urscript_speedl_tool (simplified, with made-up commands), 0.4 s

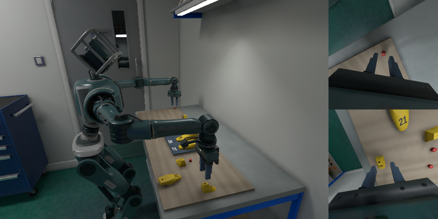R 145 491 587, -1 100 0, -22 0 98, 40. L 73 524 1523, 0 100 0, 89 0 -45, 31. Base. Camera 579, -1 35 94, 100 4 0

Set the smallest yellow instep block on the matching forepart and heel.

right: speedl(in_tool([0.003, -0.031, 0.030, 0.00, 0.00, 0.01]), a=5)
right: rq_move(163)
left: speedl(in_tool([0.000, 0.000, 0.000, 0.00, 0.00, 0.00]), a=5)
left: rq_move(184)
set_base([0.000, 0.000, 0.000])
